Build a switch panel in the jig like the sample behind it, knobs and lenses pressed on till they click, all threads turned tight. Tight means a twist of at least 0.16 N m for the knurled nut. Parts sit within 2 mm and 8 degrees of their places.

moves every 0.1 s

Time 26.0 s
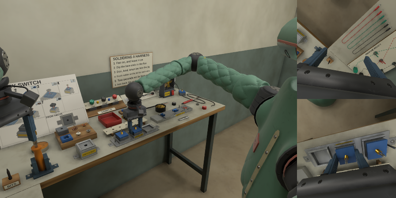C522 R483634459500600500419500442047e578560541 L417577341500600500467500406110e475541230

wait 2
R501499500500500500511
hold
R501498500
hold
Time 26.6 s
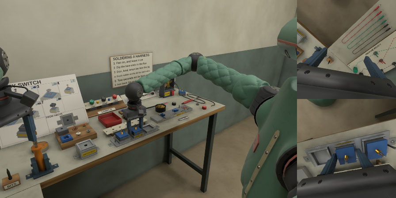C522 R483634459500600500419500442058e578560541 L417577341500600500467500406110e475541230

hold
hold
R501488500
R501476501
R503464506
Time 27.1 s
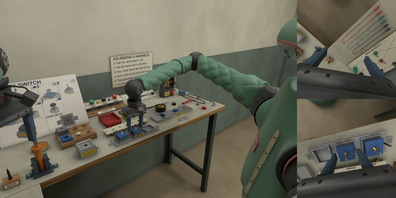C522 R483631459500600500419500442058e579559541 L417577341500600500467500406110e475541230

R506460514e512487502
R511469530e525492507
R516485544
R521494551500498500500
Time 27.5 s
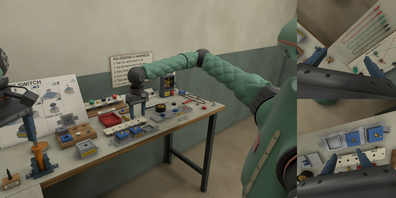C522 R488618471500600500419500442058e591556545 L417577341500600500467500406110e475541230

R524497551500496500500
R527498549500493500500e544511510
R528498548500491500500
R529498547500490500500
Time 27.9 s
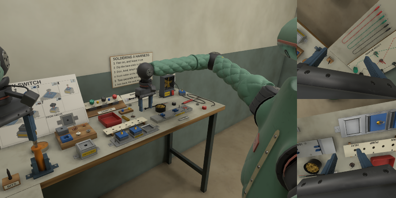C522 R498617492500600500425499434058e612561549 L417577341500600500467500406110e475541230

R529498547501489500500
R529498546501490500500
R529498547500490500500
R529498546500490499500e537511500
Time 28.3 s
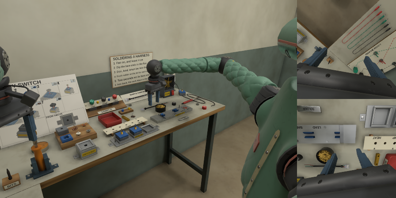C522 R511617512499600499436499424058e632569550 L417577341500600500467500406110e475541230

R530498546501489499500e534509498
R529498546501489500500
R529498546501490500500
R529497546500490500500
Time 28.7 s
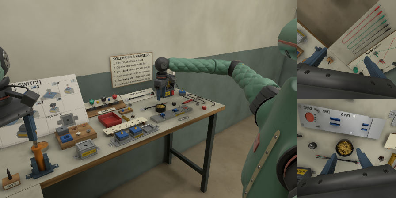C522 R523617532500600500448500414058e649574549 L417577342500600500467500406110e475541231

R529498546500489500500
R529498546501489500500
R529498545501490500500
R529498545501490500500
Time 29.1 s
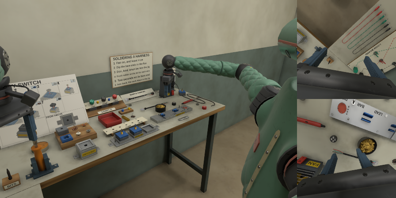C522 R536617553499600499463499407058e661580546 L417577342500600500467500406110e475541231

R529498545501490500500
R529497546501490499500
R529498545500490499500
R529498545500489500500
